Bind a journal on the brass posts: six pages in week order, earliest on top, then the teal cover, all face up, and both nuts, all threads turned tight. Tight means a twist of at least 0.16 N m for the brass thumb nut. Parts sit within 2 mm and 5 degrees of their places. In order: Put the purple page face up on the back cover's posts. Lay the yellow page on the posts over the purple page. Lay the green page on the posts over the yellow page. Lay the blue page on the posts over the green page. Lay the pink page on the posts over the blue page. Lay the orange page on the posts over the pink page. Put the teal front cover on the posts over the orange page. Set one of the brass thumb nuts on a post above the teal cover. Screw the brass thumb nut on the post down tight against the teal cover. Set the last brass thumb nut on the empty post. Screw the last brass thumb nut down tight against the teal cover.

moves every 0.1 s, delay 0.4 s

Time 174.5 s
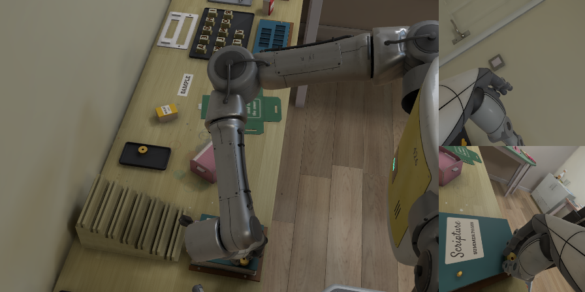C549 R515781410500600500580500561011t516536634i526558634m508568636r489547560e511695468 L483701339433488573574502568104t509510633i525388635m506387635r489387631e567677251

Rm500501500
Rt500499500
Rt500499500i500501500m499501500
Rt500497500i500503500m500503500
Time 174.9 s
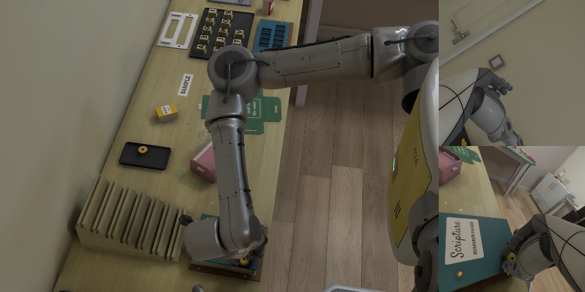C549 R515781410500600500580500560012t516535634i526558634m508569636r489547560e511695468 L483701339433488573574502568104t509510633i525388635m506387635r489387631e567677251

Rt499493500i500511500m499506500r500499503
Rt498490500i500516500m499508499r500498506
Rt499493500i500515500r500497507
Rt500499501i498506501r500498507
Ri498500501m500498500
Ri499497501m500496500r500500503
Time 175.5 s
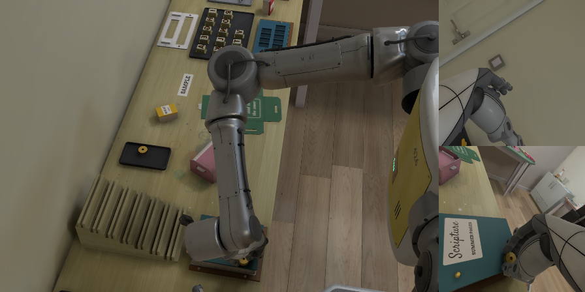C549 R516782410500600500580500560021t515531634i527564634m507572636r489546561e511695468 L483701339433488573573502568104t509510633i525388635m506387635r489387631e567677251

Rt500501500
Ri500497500r500500501
R500499500
R500498501500498501500
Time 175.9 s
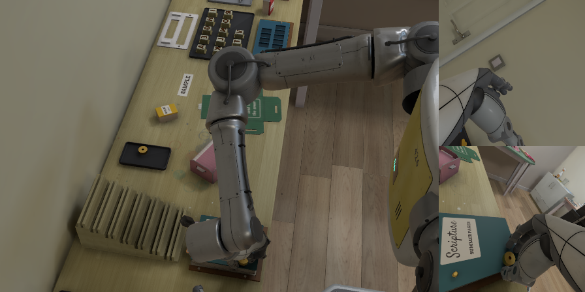C549 R516782410500600500580500560036t514525634i526577635m506578635r489543569e511695468 L483701339433488573573502568104t509510633i525388635m506387635r489387631e567678251

R501497501500490501500
R502495501500479500500i500501500
R502495500500467500500
R501495500500458500500e497488479
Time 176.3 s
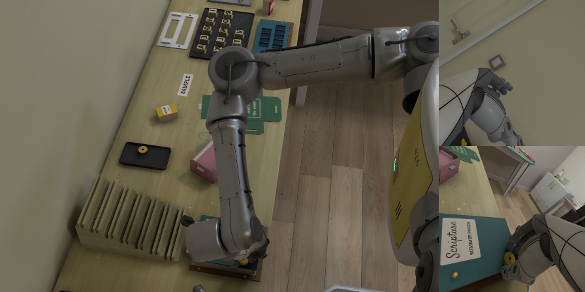C549 R516781410500600500580500560031t515527634i526574635m506574635r489543571e511695468 L483701339433488573573502568104t509510633i525388635m506387635r489387631e567678251

R502496500500453501500e497485480
R502496501500453501500
R502499501500460501500
R501503501500468500500
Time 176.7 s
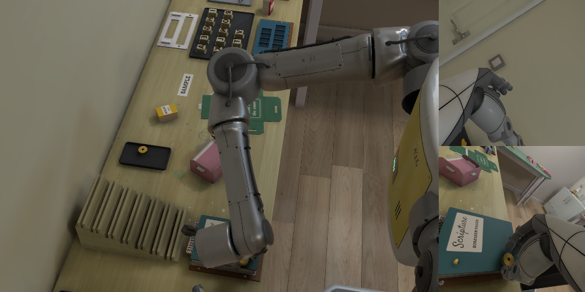C549 R516780410500600500560500580031t515527634i526574635m506574635r489543571e510693464 L483701339433488573573502568104t509510633i525388635m506387635r489387631e567678251

R502505501500473500500
R501505501500477501500
R501502501500486501500
hold
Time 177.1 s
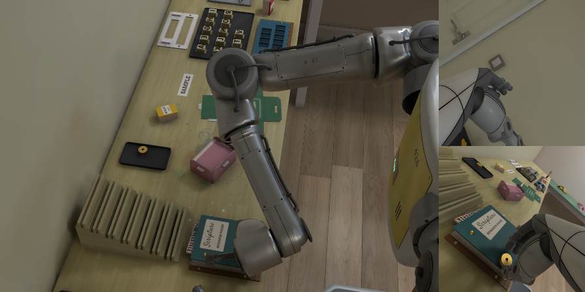C549 R516779409500600499505501600031t515527634i526574635m506574635r489543571e509687458 L483701339433488573573502568104t509510633i525388635m506387635r489387631e566678251

hold
hold
R502502500500500500500t501504500i500496500m500497501
R502503499t501506500i500495500m500496500
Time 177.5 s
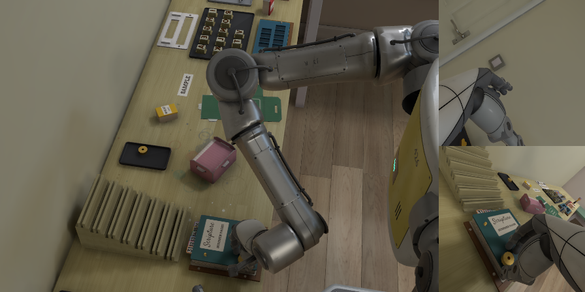C549 R516781410500600500466500594031t515527634i526574635m506574635r489543571e509685457 L483701339433488573574502568104t509510633i525388635m506387635r489387631e566678251

R501502499i500495500m500495500
Rt501505500i500494500m500495500
Rt500502500i500494500m500495500
Rt500500499i500493500m500495500
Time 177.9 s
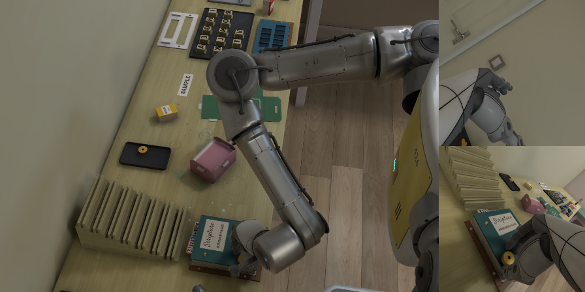C549 R517781409500600500466500594028t515529634i526573635m506573635r489543571e509686456 L483701339433488573573502568104t509510633i525388635m506387635r489387631e566678251

Ri500492499m500495500
Ri500492499m501500500
Rt500502500i499496499m500499499
Rt501515496i498492497m500494497r500500499
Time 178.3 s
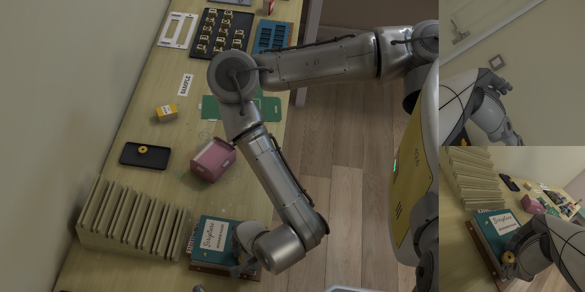C549 R516781409499600500466500594020t516532635i526570636m506567635r489543571e509686456 L483701339433488573574502568104t509510633i525388635m506387635r489387631e566678251

Rt503527491i497486495m499488494r500500497
Rt504534486i497481492m499484492
Rt504532487r500500497
Rt503532487r500500497
R501501500499502499500t503532487i496482493r500500497
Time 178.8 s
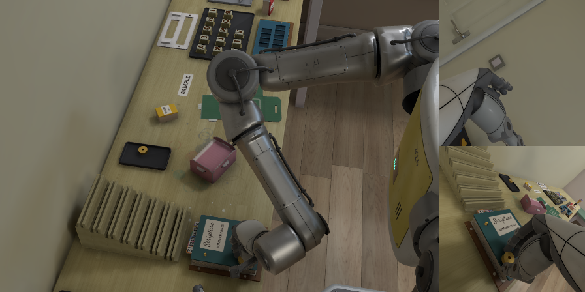C549 R516781409499600500466499594017t516533634i526566636m507565635r489543571e509686456 L483701339433488573574502568104t509510633i525388635m506387635r489387631e566678251

R501501500499511500500t503532486r500500497
R501501500500522500500t503532486r500501497
R501501500500530500500t503532487r500501497
R500501500499535500500t503532487r500501497
R500501500499534500500t504532486m499483492r500501498
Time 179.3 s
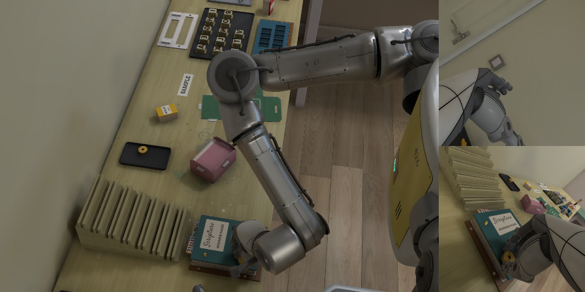C549 R517781409500600500466499594014t516534634i527565635m507564635r489543567e509686456 L483701339433488573573502568104t509510633i525388635m506387635r489387631e566678251

R501501500500528499500t504532486i495484494r500501498
R502501500500517499500t503531487r500501499
Rt503531487i496486495r500502499
Rt503531487
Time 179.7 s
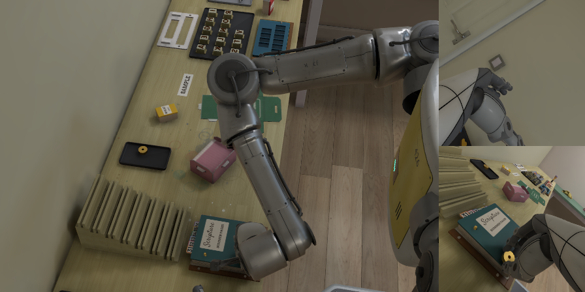C549 R516782409499600500505500600014t516534634i528564635m507565635r489544562e510690457 L483701339433488573573502568104t509510633i525388635m506387635r489387631e566678251

Rt503531487
R502501500499502500500t503531486m499482491
R502501500499505500500t503531486
R502501500499509500500t503531486
